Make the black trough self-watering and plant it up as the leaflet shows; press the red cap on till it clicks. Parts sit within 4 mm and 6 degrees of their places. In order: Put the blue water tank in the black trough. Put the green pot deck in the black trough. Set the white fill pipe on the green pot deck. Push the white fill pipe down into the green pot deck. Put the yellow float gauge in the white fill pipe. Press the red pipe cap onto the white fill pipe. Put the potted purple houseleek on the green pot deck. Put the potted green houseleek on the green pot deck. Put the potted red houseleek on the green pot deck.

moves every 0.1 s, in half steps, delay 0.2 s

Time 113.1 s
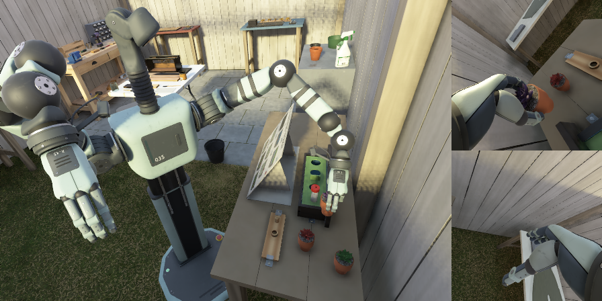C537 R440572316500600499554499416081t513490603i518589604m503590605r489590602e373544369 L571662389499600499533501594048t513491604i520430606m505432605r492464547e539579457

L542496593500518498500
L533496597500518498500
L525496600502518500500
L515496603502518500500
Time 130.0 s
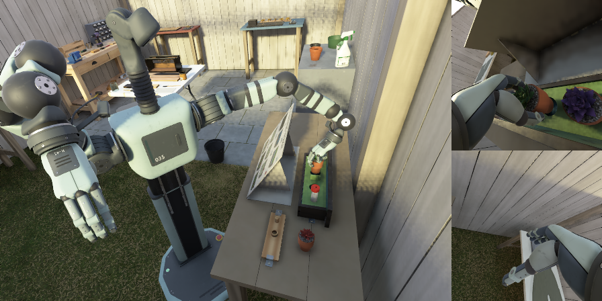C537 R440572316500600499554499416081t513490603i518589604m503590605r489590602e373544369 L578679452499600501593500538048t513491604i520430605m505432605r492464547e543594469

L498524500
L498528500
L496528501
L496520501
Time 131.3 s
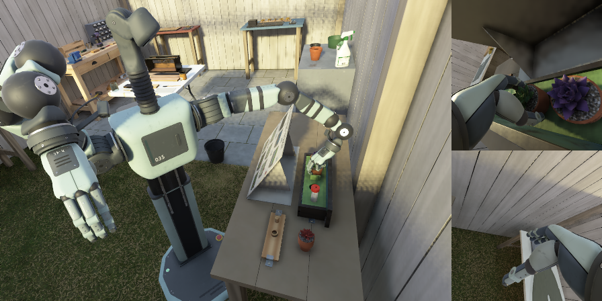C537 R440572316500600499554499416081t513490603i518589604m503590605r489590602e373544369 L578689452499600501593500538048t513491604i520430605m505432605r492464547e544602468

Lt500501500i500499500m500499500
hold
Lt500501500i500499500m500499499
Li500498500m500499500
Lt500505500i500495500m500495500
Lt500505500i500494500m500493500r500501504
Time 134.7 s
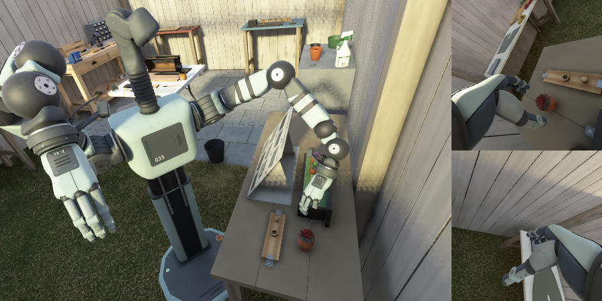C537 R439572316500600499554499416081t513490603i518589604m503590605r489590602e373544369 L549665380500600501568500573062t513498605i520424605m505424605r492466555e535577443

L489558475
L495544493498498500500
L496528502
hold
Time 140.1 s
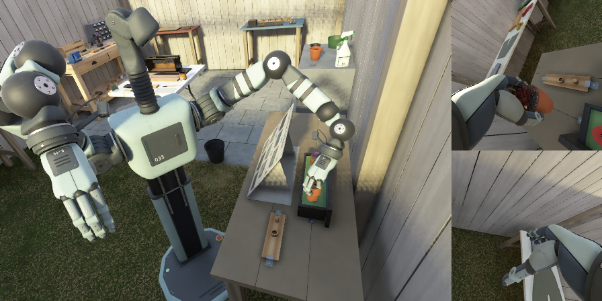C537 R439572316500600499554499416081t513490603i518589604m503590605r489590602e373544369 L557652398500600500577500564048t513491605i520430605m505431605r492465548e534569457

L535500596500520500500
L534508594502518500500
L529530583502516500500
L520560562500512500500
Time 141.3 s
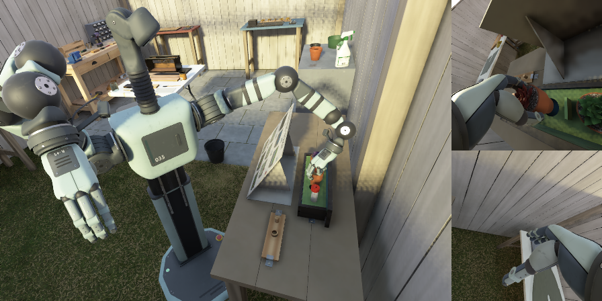C537 R440572316500600499554499416081t513490603i518589604m503590605r489590602e372544369 L571676431500600500589500546048t513491605i520430605m505431605r492465548e542586461

hold
hold
hold
hold
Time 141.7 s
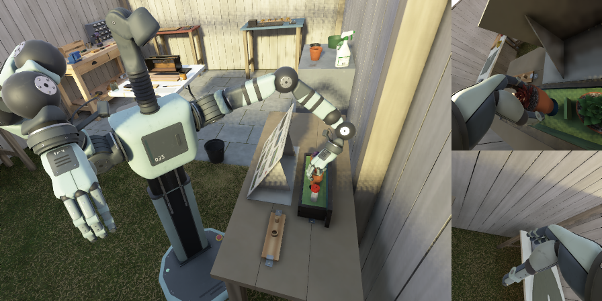C537 R440572316500600499554499416081t513490603i518589604m503590605r489590602e373544369 L571676431500600500589500546048t514491605i520430606m505431605r492464547e542586461

L496496499
Lt500488499
L496498501
hold
L496500501
L498508500
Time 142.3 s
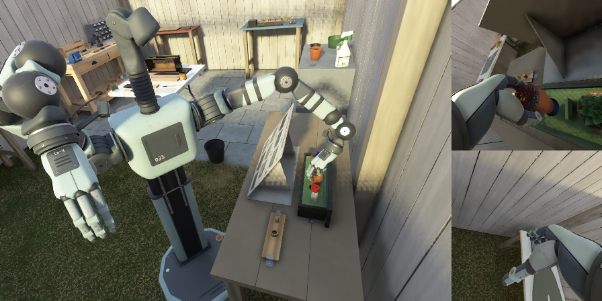C537 R440572316500600499554499416081t513490603i518589604m503590605r489590602e373544369 L571676430500600500589500546048t514491605i520430606m505431605r492464547e541586461

L498516498500500502500
L498520500
L498518500
L496520501
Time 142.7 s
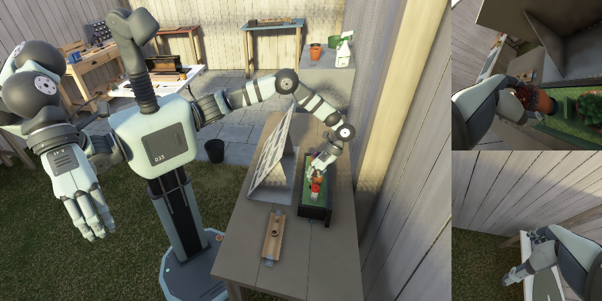C537 R439572316500600499554499416081t513490603i518589604m503590605r489590602e373544369 L571679430499600500589501546048t514491605i520430606m505431605r492464547e542589461

L496524502t499488499
L498528502
L498528500
L496520501
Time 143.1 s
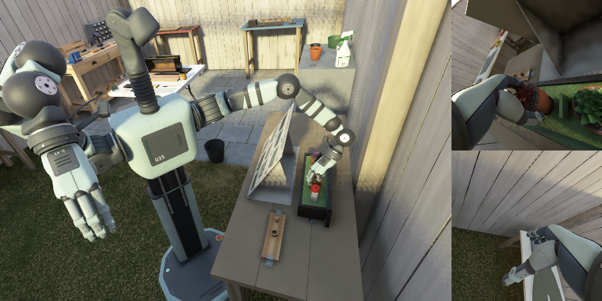C537 R440572316500600499554499416081t513490603i518589604m503590605r489590602e373544369 L571684430499600501589501546048t513491605i520430606m505431605r492464547e543594460

L496512501
L496504501
L496502501
hold
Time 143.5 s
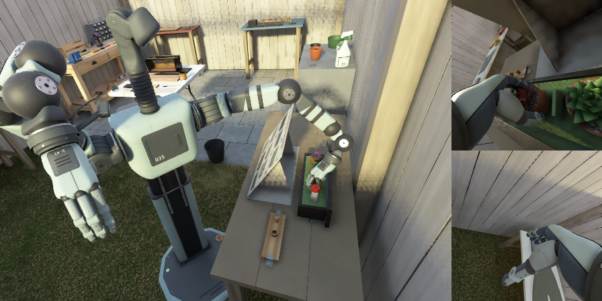C537 R440572316500600499554499416081t513490603i518589604m503590605r489590602e373544369 L571689430499600500589501546048t512491605i520430606m505431605r492464547e544597459

hold
hold
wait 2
Lt501494500i500503500m500503500
Lt500501500i500501500m500501500
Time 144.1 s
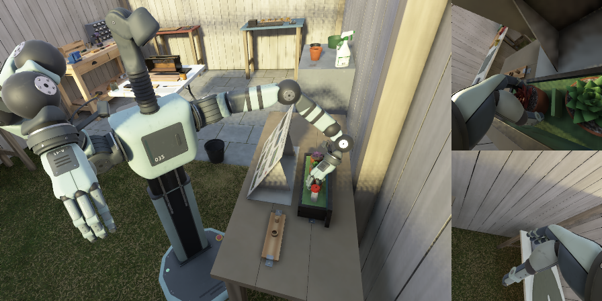C537 R440572316500600499554499416081t513490603i518589604m503590605r489590602e373544369 L571689430499600500589501546051t512493605i520429606m505430605r492464547e544597459

Li500499500m500499500
hold
Lt500501500i500499500m500499500
Li500498500m500499500
Lt500505500i500495500m500495500
Lt500505500i500495500m500494500r500501504
hold
Lr500501504
Lr500501504
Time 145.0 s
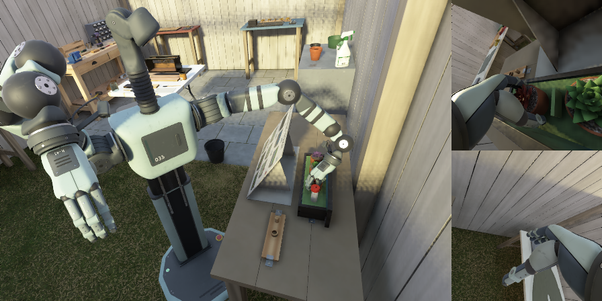C537 R440572316500600499554499416081t513490603i518589604m503590605r489590602e373544369 L571689430499600500589501546060t512497605i520424606m506425605r492464549e544597459

Lr500501504
L496490501r500501504
L496474501
L496458501
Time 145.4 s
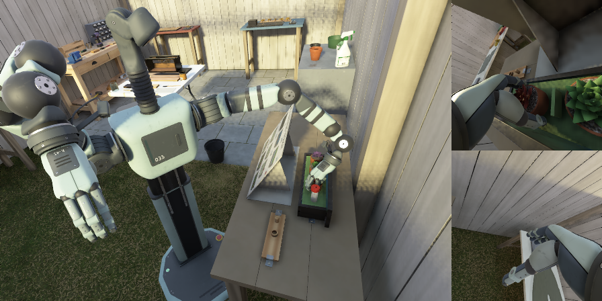C537 R440572316500600499554499416081t513490603i518589604m503590605r489590602e373544369 L571689430499600500589501546062t512498605i520424606m506424605r492466554e544597459

L496448501
L498438500
L498428500
L496418502
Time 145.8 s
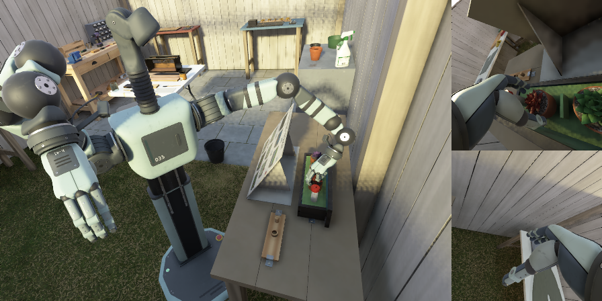C537 R439572316500600499554499416081t513490603i518589604m503590605r489590602e373544369 L571678430499600500589501546062t512498605i520424606m506424605r492466556e542589461

L499412506
L499410510
L500410514
L502416516
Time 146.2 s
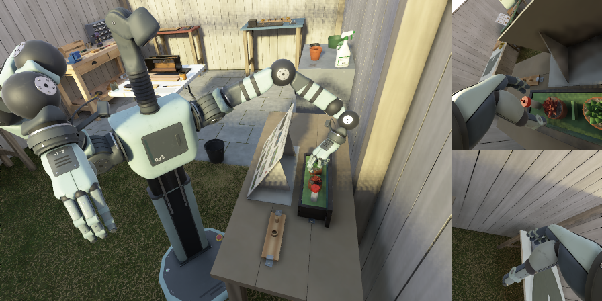C537 R439572316500600499554499416081t513490603i518589604m503590605r489590602e373544369 L571662431499600500589501546062t512498605i520424606m506424605r492466556e539580463

L502424516
L502436512
L501452508
L499472504
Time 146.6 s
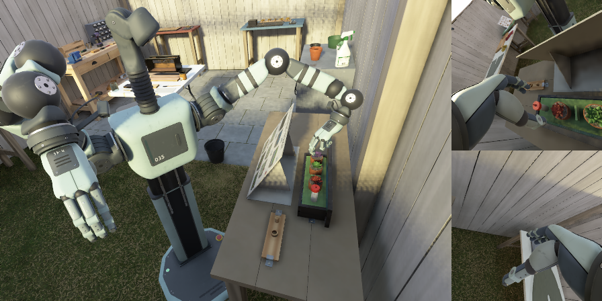C537 R439572316500600499554499416081t513490603i518589604m503590605r489590602e373544369 L572644434499600500589501546062t512498605i520424606m506424605r492466556e535572469

L496486502
Le498494496
hold
hold
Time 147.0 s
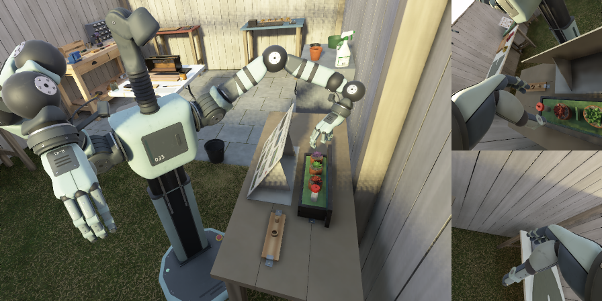C537 R440572316500600499554499416081t513490603i518589604m503590605r489590602e373544369 L572639435499600500589501546062t512498605i520424606m506424605r492466556e533569471

hold
hold
hold
hold
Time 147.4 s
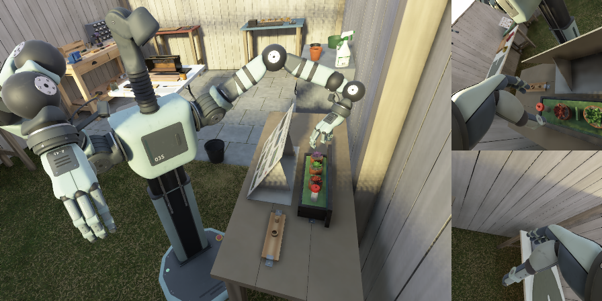C537 R440572316500600499554499416081t513490603i518589604m503590605r489590602e372544369 L572639435499600500589501546062t512498605i520424606m506424605r492466556e533569471

hold
hold
hold
hold
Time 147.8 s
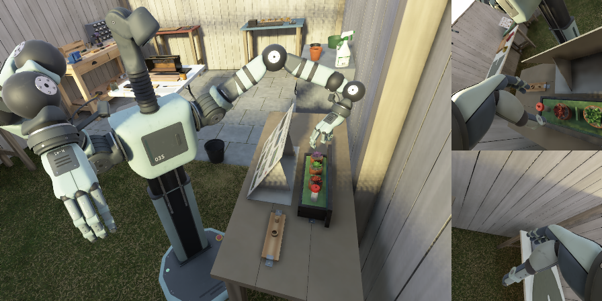C537 R440572316500600499554499416081t513490603i518589604m503590605r489590602e372544369 L572639435499600500589501546062t512498605i520424606m506424605r492466556e533569471

done
